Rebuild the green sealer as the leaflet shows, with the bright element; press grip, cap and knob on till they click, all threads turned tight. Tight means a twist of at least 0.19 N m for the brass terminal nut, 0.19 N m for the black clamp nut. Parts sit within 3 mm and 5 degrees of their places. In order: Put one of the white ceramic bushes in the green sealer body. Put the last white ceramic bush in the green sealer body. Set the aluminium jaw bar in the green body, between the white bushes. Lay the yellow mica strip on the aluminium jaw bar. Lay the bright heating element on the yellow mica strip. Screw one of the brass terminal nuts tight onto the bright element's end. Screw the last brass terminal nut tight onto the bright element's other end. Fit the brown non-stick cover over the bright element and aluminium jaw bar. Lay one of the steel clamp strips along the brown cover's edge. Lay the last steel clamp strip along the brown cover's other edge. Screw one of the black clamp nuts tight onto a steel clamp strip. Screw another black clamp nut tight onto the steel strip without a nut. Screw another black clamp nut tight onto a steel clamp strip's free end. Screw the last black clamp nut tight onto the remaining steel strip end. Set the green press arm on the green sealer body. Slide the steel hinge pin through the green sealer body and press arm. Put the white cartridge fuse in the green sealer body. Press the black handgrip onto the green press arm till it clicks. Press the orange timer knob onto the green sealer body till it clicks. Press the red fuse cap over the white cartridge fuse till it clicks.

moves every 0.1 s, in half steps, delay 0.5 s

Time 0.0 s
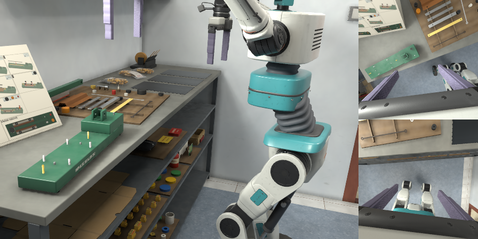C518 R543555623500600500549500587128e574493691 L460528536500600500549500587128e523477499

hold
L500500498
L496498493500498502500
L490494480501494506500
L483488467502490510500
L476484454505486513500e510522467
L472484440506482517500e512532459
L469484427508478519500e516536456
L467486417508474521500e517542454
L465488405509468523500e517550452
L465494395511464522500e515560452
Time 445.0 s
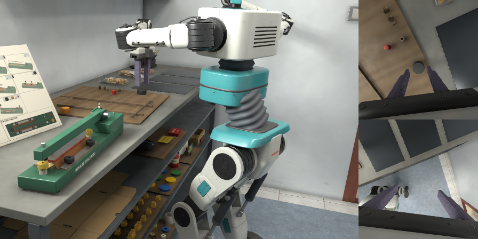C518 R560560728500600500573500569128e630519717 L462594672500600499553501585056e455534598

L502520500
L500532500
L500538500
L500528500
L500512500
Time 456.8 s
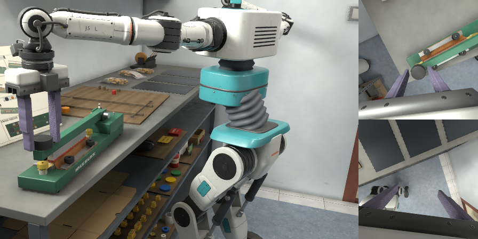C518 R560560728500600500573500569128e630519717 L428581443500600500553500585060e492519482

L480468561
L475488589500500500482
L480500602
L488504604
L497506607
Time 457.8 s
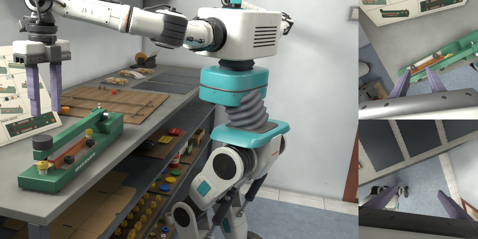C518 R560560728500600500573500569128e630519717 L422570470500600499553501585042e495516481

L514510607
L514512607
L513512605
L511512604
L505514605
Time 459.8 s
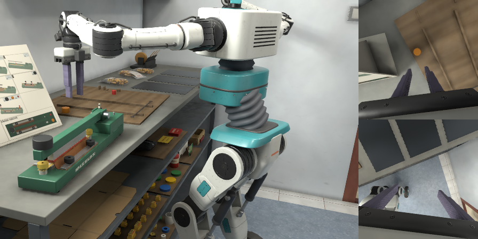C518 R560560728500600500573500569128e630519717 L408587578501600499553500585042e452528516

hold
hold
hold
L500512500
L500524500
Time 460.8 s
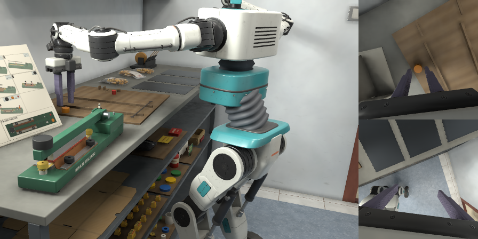C518 R560560728500600500573500569128e630519717 L398598585500600500553500585042e446533527

hold
L500500498500500500460
L500500500500500500460
L500500500500500500460
L500500500500500500470
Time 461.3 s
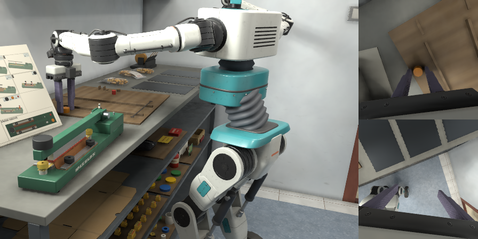C518 R560560728500600500573500569128e630519717 L398604585500600500553500585042e447535527

hold
hold
hold
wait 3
L502480500
L505458497
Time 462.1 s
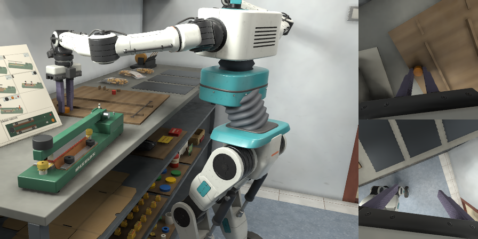C518 R560560728500600500573500569128e630519717 L398604585500600500553500585029e447535527

L522440489
L541434480
L558434466
L570438453
L576448444
L579456435
L578464429
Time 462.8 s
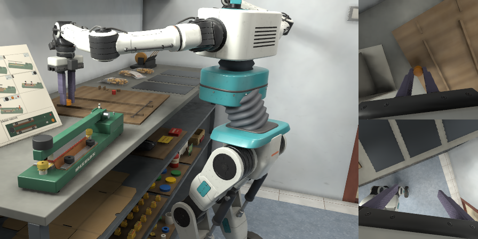C518 R560560728500600500573500569128e630519717 L402594583499600500553500585029e447533525

L574470424
L574478420
L573484418
L573490416e597480436
L571498418e605490442
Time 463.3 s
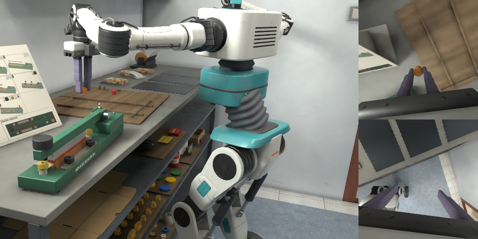C518 R560560728500600500573500569128e630519717 L421579569499600500553501585029e457526507

L567510425
L559522437
L542532457
L526536476
L510528490
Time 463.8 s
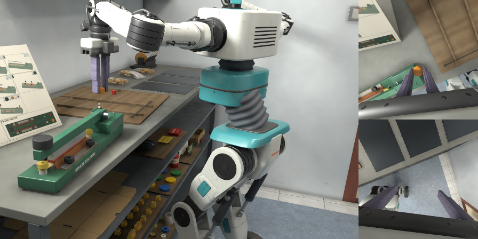C518 R560560728500600500573500569128e630519717 L441574547499600500553501585029e481519487

L503516495
L500508498
hold
hold
hold
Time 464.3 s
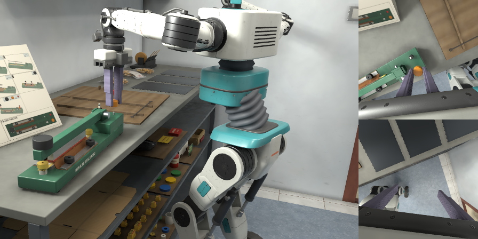C518 R560560728500600500573500568128e630519717 L453581534500600500553500585029e503517479

L500500502
L500504502
L500508502
L500510502
L500510500
L500510500
L500510500
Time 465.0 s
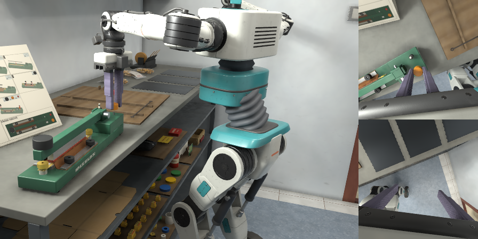C518 R560560728500600500573500569128e630519717 L453583534500600500553500585029e504516479

L500510500
L500514500
L500500500
hold
hold
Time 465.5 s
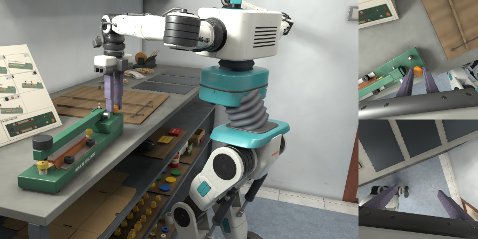C518 R560560728500600500573500569128e630519717 L453586534500600500553500585029e503516479

hold
hold
hold
L500502500
L500504498
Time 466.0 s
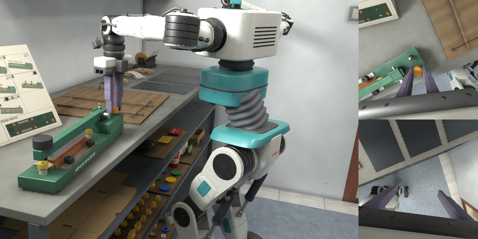C518 R560560728500600500573500569128e630519717 L453586534500600500553500585029e504516479

hold
L500502498
hold
L502500500
hold
hold
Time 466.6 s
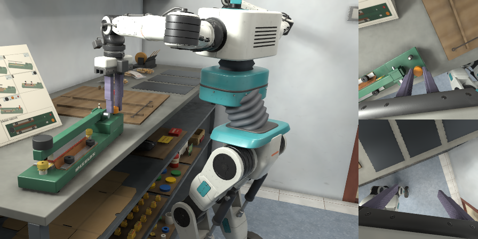C518 R560560728500600500573500569128e630519717 L453586534500600500553500585029e504516479

L502500500
L502504500
L502510500
L502510500
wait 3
L502504500
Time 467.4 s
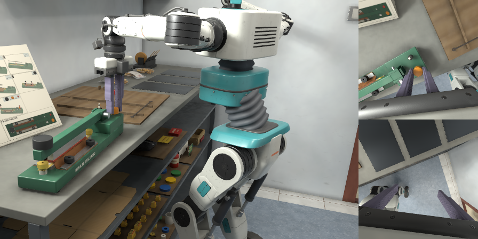C518 R560560728500600500573500569128e630519717 L453587534500600500553500585029e504516479

hold
L502506500
L502508500
L502510500
L502512500
L502514500
hold
L502514500
L502516500
L502518500
hold
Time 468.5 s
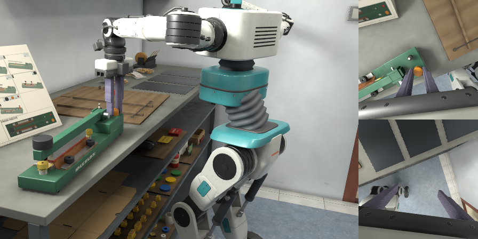C518 R560560728500600500573500569128e630519717 L453588534499600500553501585029e504516479

L502520500
L502522500
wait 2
L502506500
L502496500
L502494500
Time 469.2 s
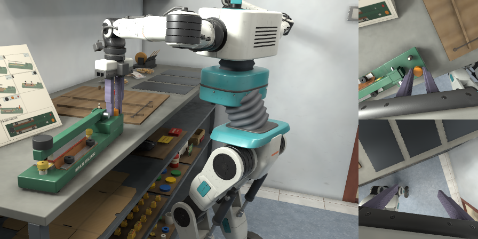C518 R561561728500600500573500569128e630519717 L453588534499600500553501585029e504515479

hold
hold
L502498500500500500500
hold
hold
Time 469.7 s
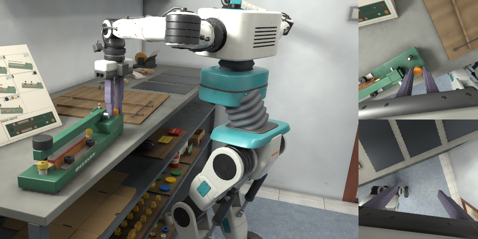C518 R560560728500600500573500569128e630519717 L453589534500600500553500585029e504515479

hold
L500500500
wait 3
L500500500500500500510
L500500500500500500509
hold
hold
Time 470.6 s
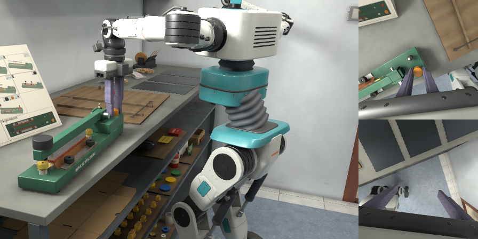C518 R560560728500600500573500569128e630519717 L453589534500600500553500585029e504515479

hold
L500488500
L502468500
L495454513
L485450536
L476460562
L468474582502500498492
L466486595
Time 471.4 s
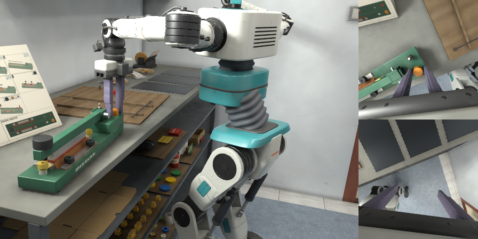C518 R560560728500600500573500569128e630519717 L453588534500600500553500585038e504515479

L469492600
L473498601
L477500600
L480502602
L482506602
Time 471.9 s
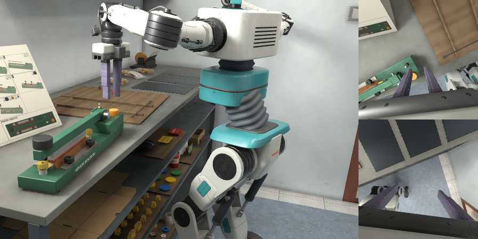C518 R560560728500600500573500569128e630519717 L448577546500600500553500585038e489517484

L484508603e433520593
L488508602e444514595
L488508604e452514597
L490512602e462514595
L492512602
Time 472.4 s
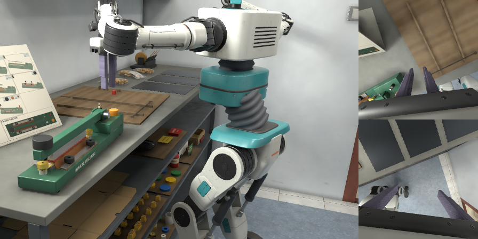C518 R560560728500600500573500569128e630519717 L441576574501600500552500585030e460525503

L492512604
L492516604
L492518602
L492518602
L492520602
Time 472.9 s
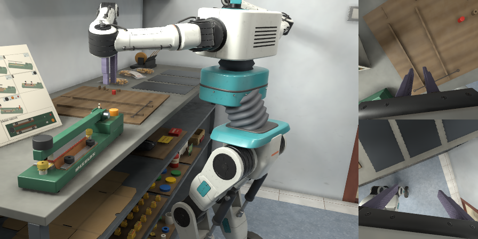C518 R560560728500600500573500569128e630519717 L437578602501600500553500585030e445530530

L490522602
L488524600
L488526594
L488530584
L489532566
